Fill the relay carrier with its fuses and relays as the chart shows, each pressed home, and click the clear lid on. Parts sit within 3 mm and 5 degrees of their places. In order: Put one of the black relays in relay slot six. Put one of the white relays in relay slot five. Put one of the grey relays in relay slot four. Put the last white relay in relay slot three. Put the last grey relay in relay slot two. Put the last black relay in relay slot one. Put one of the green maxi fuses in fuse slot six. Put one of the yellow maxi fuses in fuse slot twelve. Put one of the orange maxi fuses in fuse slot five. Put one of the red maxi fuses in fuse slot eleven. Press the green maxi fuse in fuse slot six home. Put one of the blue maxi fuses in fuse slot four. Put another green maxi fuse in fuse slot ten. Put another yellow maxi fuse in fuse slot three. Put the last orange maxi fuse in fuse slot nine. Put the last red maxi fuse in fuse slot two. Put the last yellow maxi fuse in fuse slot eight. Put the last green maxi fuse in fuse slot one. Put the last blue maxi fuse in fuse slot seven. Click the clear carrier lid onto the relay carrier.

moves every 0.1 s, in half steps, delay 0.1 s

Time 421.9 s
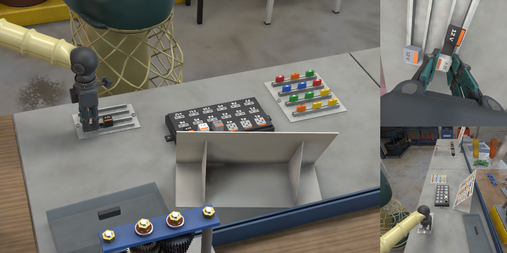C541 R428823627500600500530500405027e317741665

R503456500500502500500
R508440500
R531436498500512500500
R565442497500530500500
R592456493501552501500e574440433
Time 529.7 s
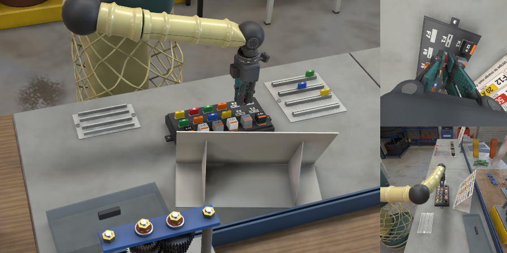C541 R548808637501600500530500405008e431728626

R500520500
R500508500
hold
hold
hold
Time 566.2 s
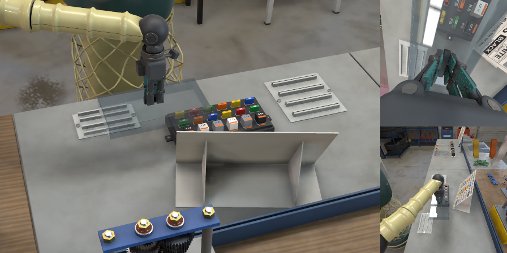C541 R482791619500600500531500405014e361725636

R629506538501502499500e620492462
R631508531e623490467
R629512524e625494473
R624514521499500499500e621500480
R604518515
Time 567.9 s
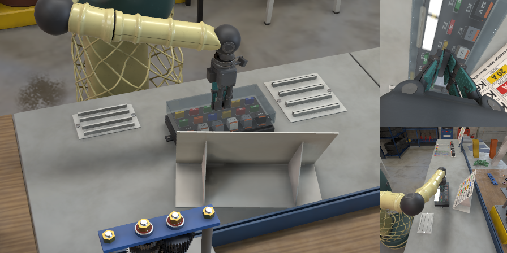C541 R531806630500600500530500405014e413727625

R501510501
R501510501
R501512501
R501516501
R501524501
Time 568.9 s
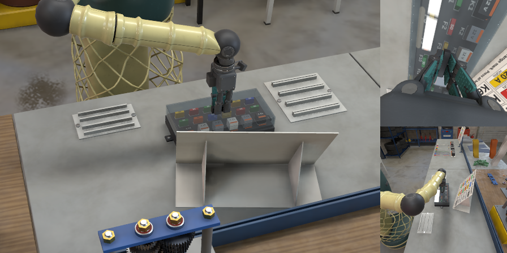C541 R531810630500600500530499405014e414728625

R501496501
R501492501
R501490501
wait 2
R501492501500500500540
R501492501500500500540
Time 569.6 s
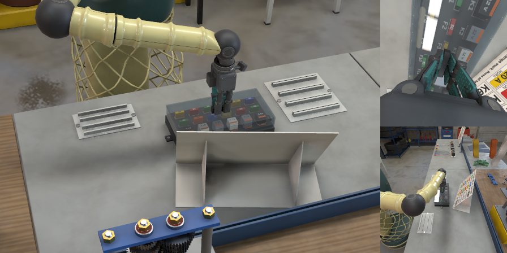C541 R531810630500600500530500405014e414729625

R501492501500500500540
R499502501500500500530
hold
hold
R501492501
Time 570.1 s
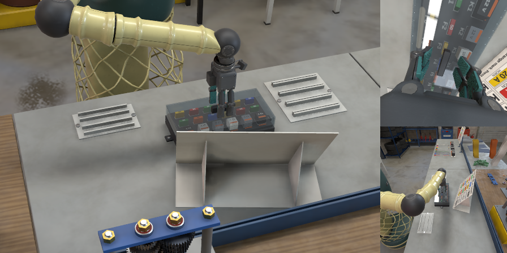C541 R531809630500600500530500405060e413728625

R501478501
R500454503
R497424506
R491406520
R480402540e477456511
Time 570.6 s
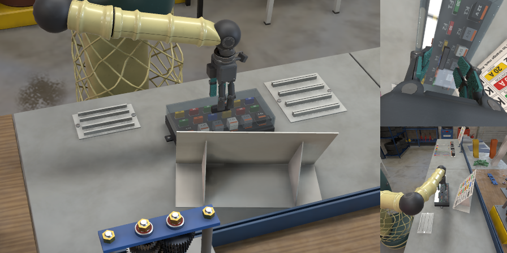C541 R530799630500600500530500405060e412723626

R473422556e471464510
R470450556e474478508
R476474547
R483490535
R491498520
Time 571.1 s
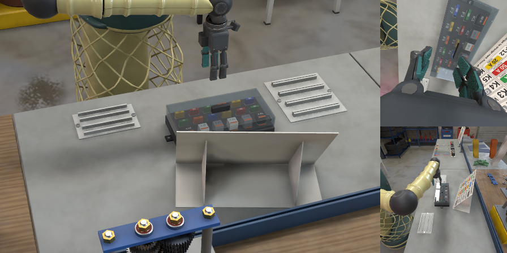C541 R524782643501600499530499405060e405715628

R497500508
hold
hold
hold
hold
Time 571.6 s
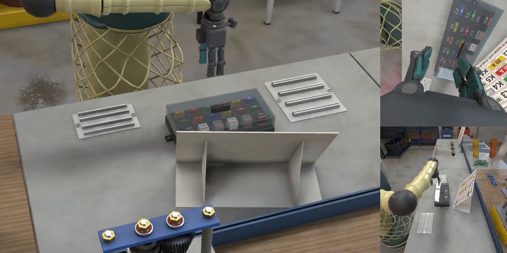C541 R522782645500600500530500405060e404714628

hold
hold
hold
hold
hold
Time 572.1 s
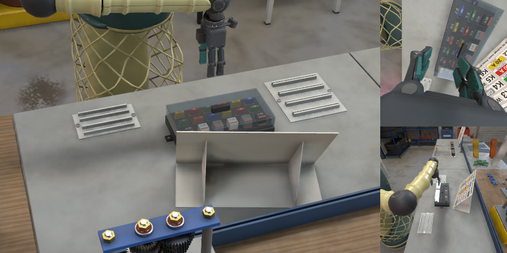C541 R522782645500600500530500405060e404714628

done
